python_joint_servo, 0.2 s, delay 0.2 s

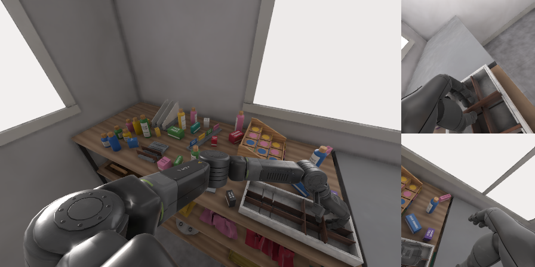R joints 109 33 -75 81 -106 91 -134, 572 -166 447, 0 0 -100, 100 0 0, 96, tips 15 -12 123, 21 106 124, 4 106 125, -13 107 122, -28 104 102. L joints 66 6 -77 61 80 -49 -26, 535 -107 65, 2 -6 -100, -31 95 -6, 14, tips 15 -32 125, 24 -61 126, 7 -61 125, -10 -40 64, -22 -40 58. Torso joints 335. Base. Head 42 36. Camera 66 57 641, 59 54 -60, 67 -74 -1
right.servo_j([1.898, 0.571, -1.317, 1.409, -1.858, 1.589, -2.341])
right.gripper.move(0.096)
right.move_thumb(0.015, -0.012, 0.123)
right.move_index(0.021, 0.106, 0.124)
right.move_middle(0.004, 0.106, 0.125)
right.move_ring(-0.013, 0.107, 0.122)
right.move_little(-0.028, 0.104, 0.102)
left.servo_j([1.150, 0.103, -1.336, 1.059, 1.393, -0.851, -0.459])
left.gripper.move(0.014)
left.move_thumb(0.015, -0.032, 0.125)
left.move_index(0.024, -0.061, 0.126)
left.move_middle(0.007, -0.061, 0.125)
left.move_ring(-0.010, -0.040, 0.064)
left.move_little(-0.022, -0.040, 0.058)
torso.move(0.335)
base.move(0.000, 0.000, 0.000)
head.move(0.732, 0.630)

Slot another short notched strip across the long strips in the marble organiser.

left.servo_j([1.183, 0.085, -1.332, 1.032, 1.426, -0.921, -0.500])
left.move_ring(-0.010, -0.040, 0.066)
left.move_little(-0.021, -0.039, 0.060)
